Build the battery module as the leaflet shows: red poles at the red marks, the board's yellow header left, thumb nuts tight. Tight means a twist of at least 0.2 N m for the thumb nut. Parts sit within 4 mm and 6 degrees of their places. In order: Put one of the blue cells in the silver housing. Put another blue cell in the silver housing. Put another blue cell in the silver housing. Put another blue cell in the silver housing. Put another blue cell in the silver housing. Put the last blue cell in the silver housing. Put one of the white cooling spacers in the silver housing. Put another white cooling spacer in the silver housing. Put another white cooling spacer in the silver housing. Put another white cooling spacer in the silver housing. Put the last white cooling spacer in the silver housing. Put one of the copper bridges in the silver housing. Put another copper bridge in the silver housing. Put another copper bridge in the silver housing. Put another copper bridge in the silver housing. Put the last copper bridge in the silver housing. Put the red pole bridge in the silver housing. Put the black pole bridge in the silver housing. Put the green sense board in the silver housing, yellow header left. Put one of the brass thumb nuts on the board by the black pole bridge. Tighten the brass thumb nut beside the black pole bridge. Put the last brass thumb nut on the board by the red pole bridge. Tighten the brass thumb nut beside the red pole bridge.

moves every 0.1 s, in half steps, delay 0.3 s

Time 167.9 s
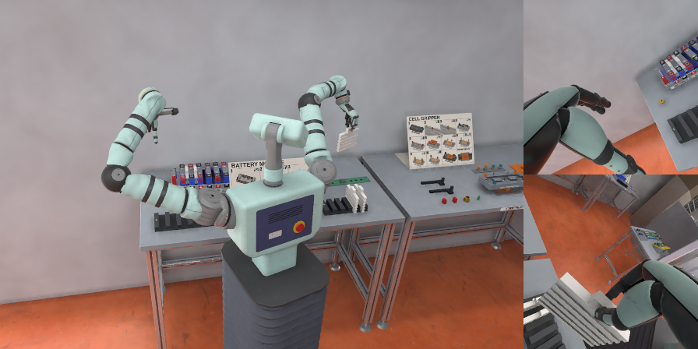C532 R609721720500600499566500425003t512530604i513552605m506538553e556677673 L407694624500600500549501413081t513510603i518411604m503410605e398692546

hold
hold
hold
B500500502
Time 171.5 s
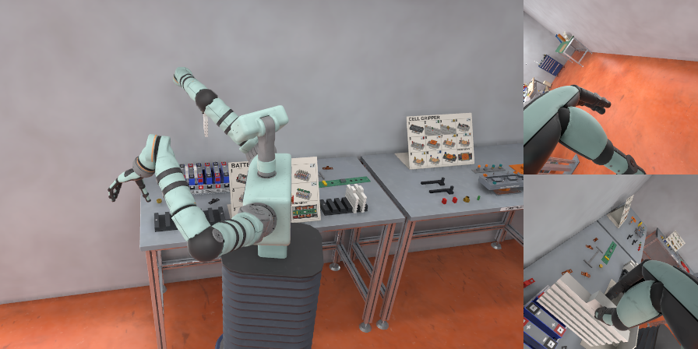C532 R442721744500600500599500517003t512530604i513552605m506538553e454677674 L415694523500600500600500495081t513510603i518411604m503410605e476692472

R496572499
R494586498500498500500e470544494
R495596497e465558488
R497596498
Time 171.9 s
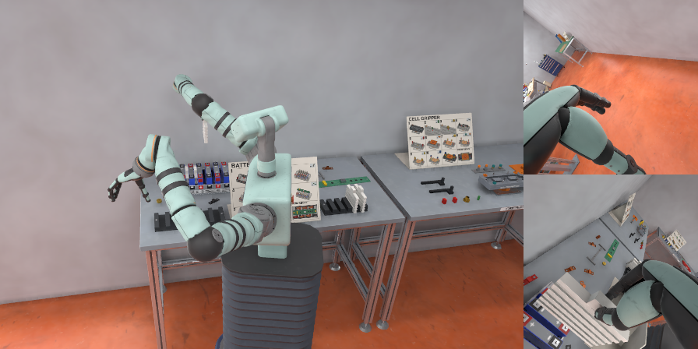C532 R441734744500600500599500517003t512530604i513552605m506538553e449684672 L415694523499600500600500495081t513510603i518411604m503410605e476692472

R497592498501498503500e470562494
R497580498e476558493
R497568498e481552499
R497552498e485548497
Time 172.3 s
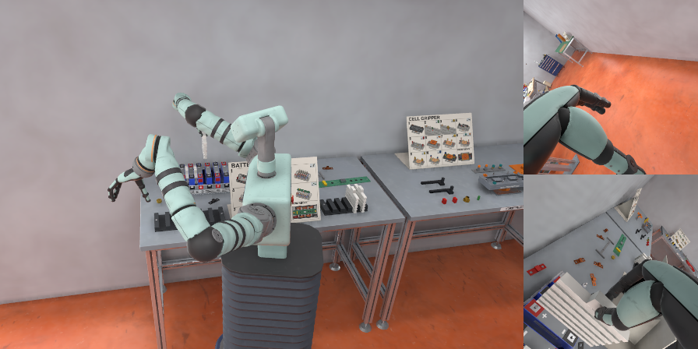C532 R439756744500600500598500518003t512530604i513552605m506538553e442697671 L414694523499600500600500495081t513510603i518411604m503410605e476692472

R499538497e487540494
R501520498e494526498
hold
R503496499
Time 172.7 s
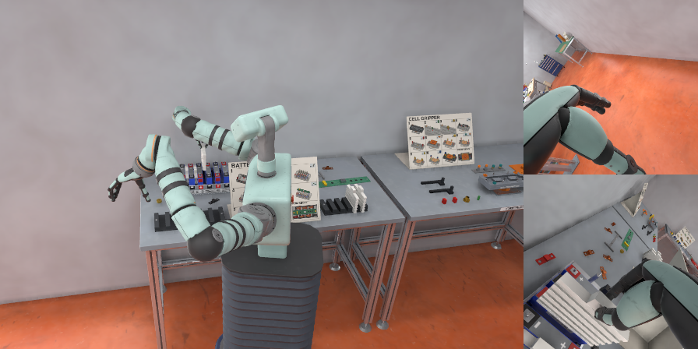C532 R438770743500600500598500519003t512530604i513552605m506538553e438707670 L415694523499600500600501495081t513510603i518411604m503410605e476692472

hold
R503498499
R501506498499502497500
R501514498499502494500
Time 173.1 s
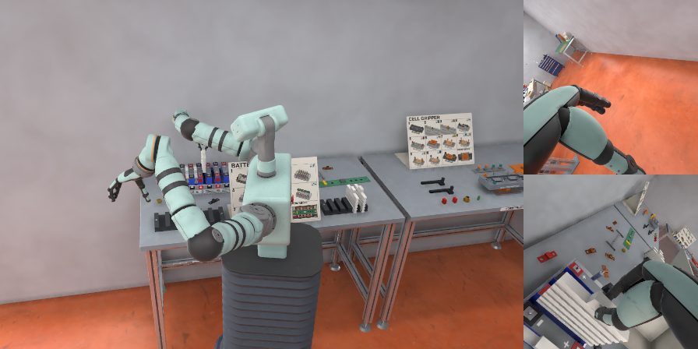C532 R438770743500600500598500519003t512530604i513552605m506538553e438708670 L415694523499600500600501495081t513510603i518411604m503410605e476691472

R502514501499502494500
R503510499
R503508499
R503508499
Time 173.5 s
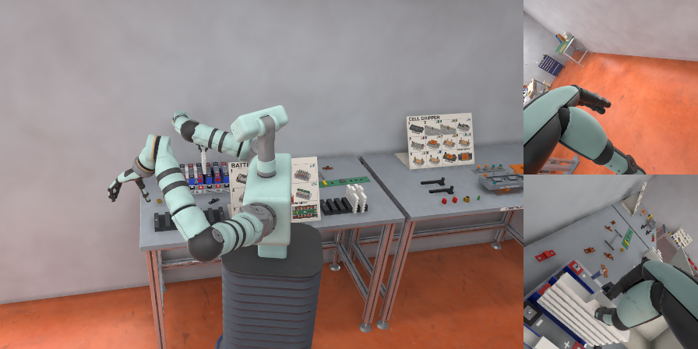C532 R438773743503600499598497517003t512530604i513552605m506538553e438711671 L414694523500600500600500495081t513510603i518411604m503410605e476692472

R503508499
R503508499
R503508499
R503508499e498516496
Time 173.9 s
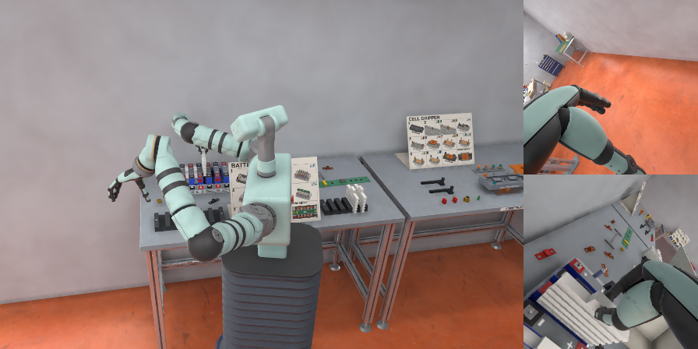C532 R438776743503600499598497517003t512530604i513552605m506538553e437713671 L415694523499600500600501495081t513510603i518411604m503410605e476691472

R503504499
hold
hold
R502508501495500504500
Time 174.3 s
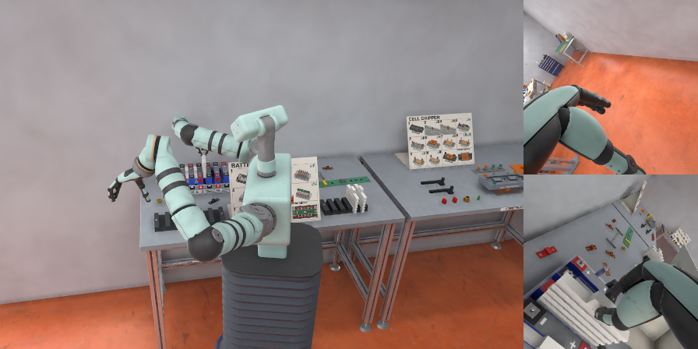C532 R438778743503600499598497517003t512530604i513552605m506538553e437715671 L415694523500600500600500495081t513510603i518411604m503410605e476691472

R501520503488500507500e503518517
R503522502
R502520501
R502516501
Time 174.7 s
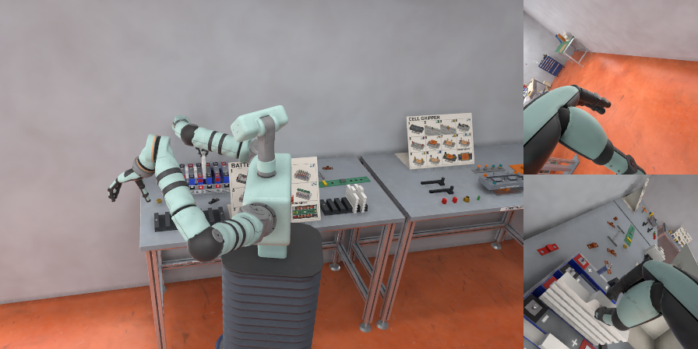C532 R438781743501600495599500517003t512530604i513552605m506538553e437717673 L415694522499600500600501495081t513510603i518411604m503410605e476692472

R502510501
R501504503
R501502506
R503502507
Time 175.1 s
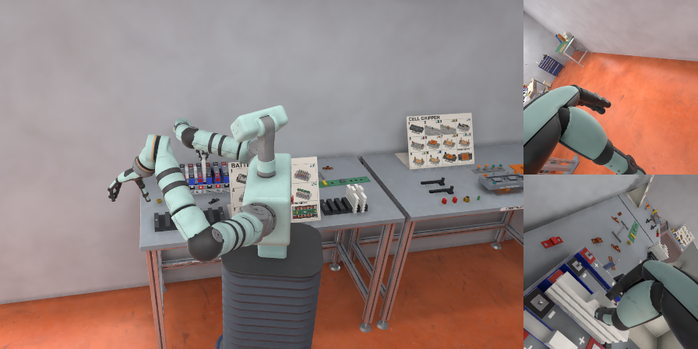C532 R438785744500600494599501517003t512530604i513552605m506538553e437720674 L415694523500600500600500495081t513510603i518411604m503410605e476692472

R501504506
R501506503
R503510499
R504514493503500502500t502512496i502487496m500500499
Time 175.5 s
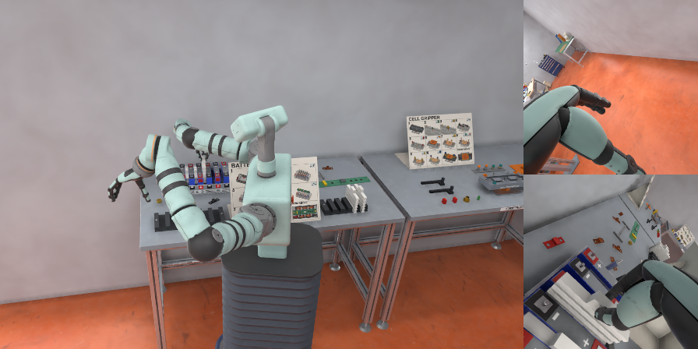C532 R438786745500600494599501517003t512530604i513552605m506538553e438721676 L415694523499600500600501495081t513510603i518411604m503410605e476692472

R503514488508500503500
R504506491
hold
hold
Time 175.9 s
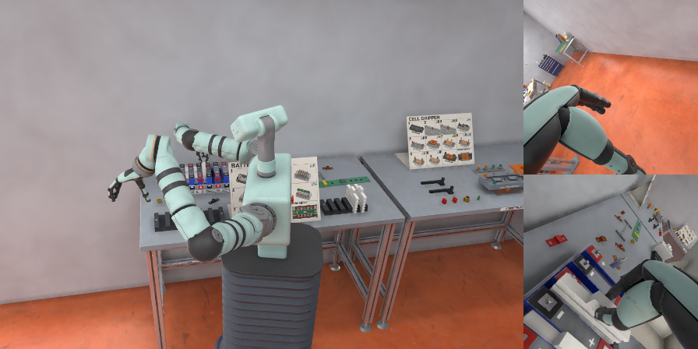C532 R438790744499600497599501517003t513529604i513551605m506538553e437723673 L415694523499600500600500495081t513510603i518411604m503410605e476692472

hold
R502508497503500499500
R502518494506500499500
R502526494
R501528498
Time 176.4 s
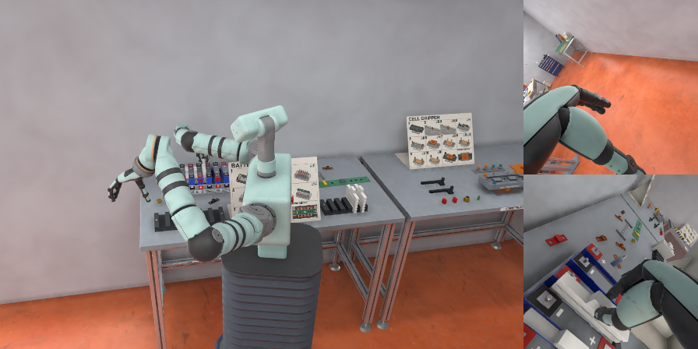C532 R438790744499600498599501517003t513529604i513551605m506538552e437724672 L415694523499600500600501495081t513510603i518411604m503410605e476692472

R501522498
R503514499
hold
hold
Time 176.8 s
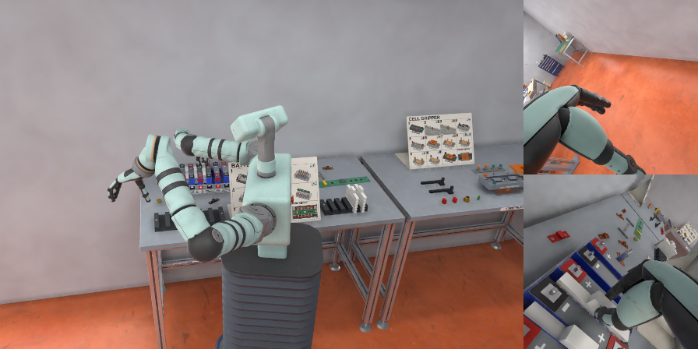C532 R438797743500600500599500517003t513529604i513551605m506538552e437729672 L414694523500600500600500495081t513510603i518411604m503410605e476692472

hold
hold
hold
hold
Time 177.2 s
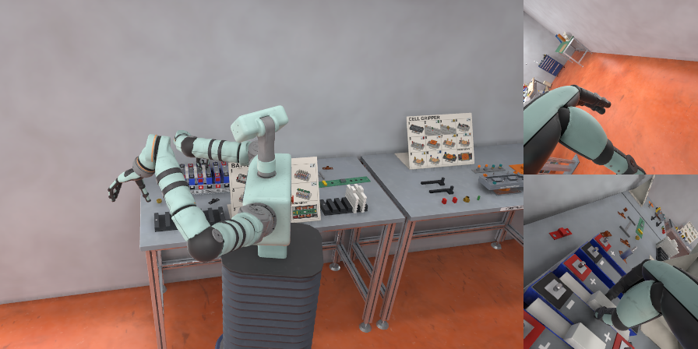C532 R438798743500600500599500517003t513529604i513551605m506538552e437729672 L415694523499600500600501495081t513510603i518411604m503410605e476692472

Rt501506498i501493498
Rt500501500i500499500
Rt500499500i500501500
Rt500499500i500502500
Rt500498500i500502500
Rt500498500i500503500
Rt500494500i500505500m500499504
Ri500503500m500499505
Ri500502500
Rm500500505
R503488499m500500505
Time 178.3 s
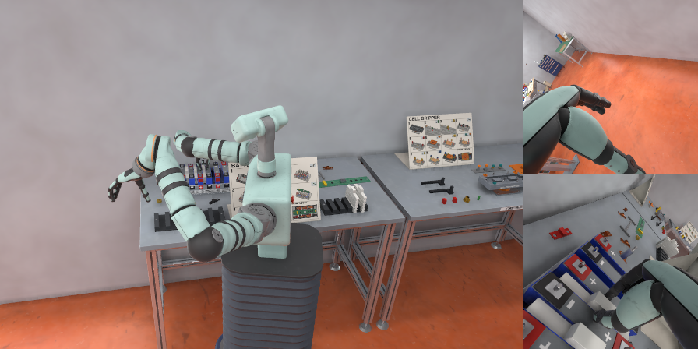C532 R438798743500600500599500517010t512524605i513556605m506537554e437729672 L415694523499600500600500495081t513510603i518411604m503410605e476692472

R503472499
R503456499
R503442499m499500501
R503440499
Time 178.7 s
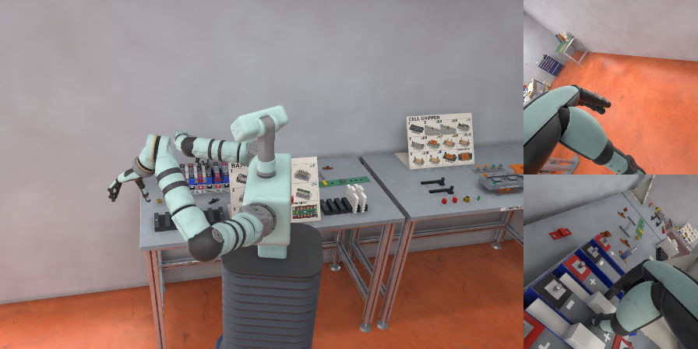C532 R438797743500600500599500517013t512521605i513558605m506536560e437727671 L415694523500600500600500495081t513510603i518411604m503410605e476692472

R503448499501500498500m500500501
R500466500
R502484501
hold
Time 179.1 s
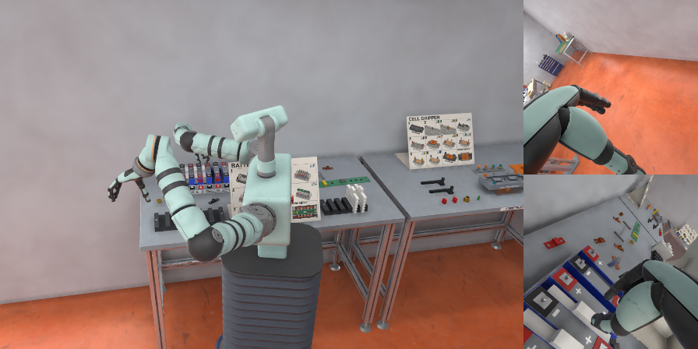C532 R438785743500600500599500517013t512521605i513558605m505536562e436720670 L415694523499600500600501495081t513510603i518411604m503410605e476692472

hold
hold
B499501497
B497502487
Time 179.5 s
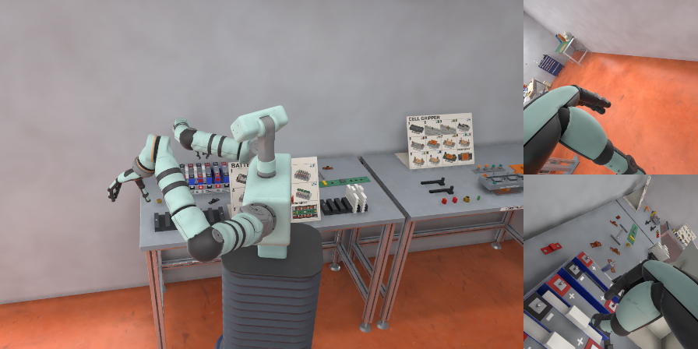C532 R438782743500600500599500517013t512521605i513558605m506536562e436719670 L415694523500600500600500495081t513510603i518411604m503410605e476692472

B493504472
B489507458
R505496499 B487509447
B485510438
